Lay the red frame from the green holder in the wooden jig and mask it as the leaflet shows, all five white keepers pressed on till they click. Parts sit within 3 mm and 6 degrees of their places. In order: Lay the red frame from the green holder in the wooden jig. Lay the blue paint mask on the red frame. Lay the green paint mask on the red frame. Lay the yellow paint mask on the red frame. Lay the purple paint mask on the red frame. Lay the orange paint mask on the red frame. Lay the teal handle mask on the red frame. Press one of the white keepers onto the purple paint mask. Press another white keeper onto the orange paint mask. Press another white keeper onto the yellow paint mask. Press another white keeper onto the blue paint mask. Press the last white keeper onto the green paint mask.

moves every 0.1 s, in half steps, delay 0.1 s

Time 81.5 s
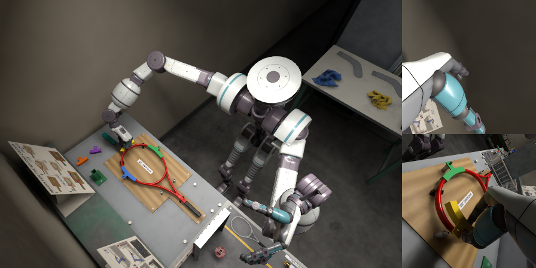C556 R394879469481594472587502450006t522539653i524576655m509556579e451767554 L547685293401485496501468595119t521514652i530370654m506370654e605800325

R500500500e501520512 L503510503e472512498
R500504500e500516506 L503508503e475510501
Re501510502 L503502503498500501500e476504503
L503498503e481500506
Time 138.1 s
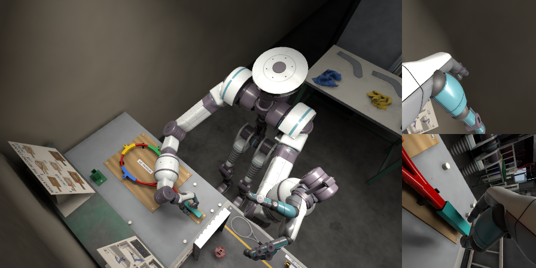C556 R510880367533583455576504564022t522529653i522587655m509554593e478844480 L548676294401484496501469595119t521514652i530370654m506370654e586789339

R485482398509558502500
R484496403509560502500
R483504407507560502500
R485514415507558502500
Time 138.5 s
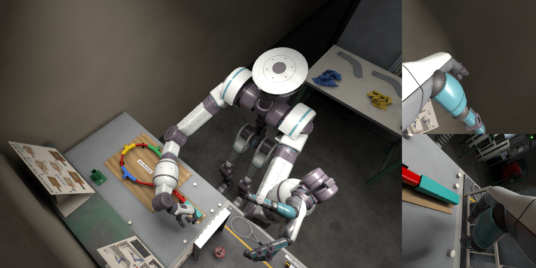C556 R505877345513587453596501527022t522529653i523587655m509554593e480841469 L548676294401485496501469595119t521514652i530370654m506370654e586789339

R488524422506558500500
R490530436506554498500
R493532454504546499500
R497522476500526500500
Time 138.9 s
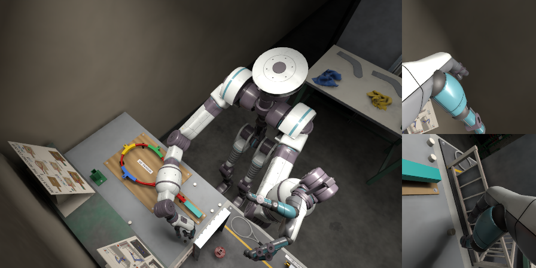C556 R501882330495590458599499488022t522529653i523587655m509554593e486842461 L548676294401485496501469595119t521514652i530370654m506370654e586789339

R500508494498510501500
hold
hold
R500518500
